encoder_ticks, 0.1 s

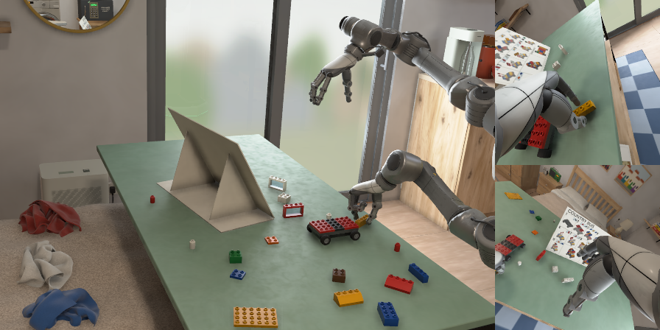R joints 66 108 -49 105 -81 68 -159, 495 -442 334, 0 0 -100, 100 0 0, 104, tips 9 -10 133, 25 112 135, 6 113 135, -11 113 131. L joints 58 10 -67 104 39 -72 35, 486 -214 23, 0 0 -100, -46 89 0, 14, tips 15 -29 134, 16 -72 136, 7 -47 80, -11 -43 72. Torso joints 642. Base. Camera 1433 1097 749, -37 -86 -34, -93 37 6
2802,3272,1495,3248,1129,2821,242,104,9,-10,133,25,112,135,6,113,135,-11,113,131,2704,2161,1282,3235,2495,1227,2444,14,15,-29,134,16,-72,136,7,-47,80,-11,-43,72,642,0,0,2048

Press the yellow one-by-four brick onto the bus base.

2802,3272,1495,3248,1129,2821,242,104,9,-10,133,25,112,135,7,113,135,-11,113,131,2704,2161,1282,3235,2495,1227,2444,8,15,-32,134,17,-66,136,7,-48,80,-11,-43,72,642,0,0,2048
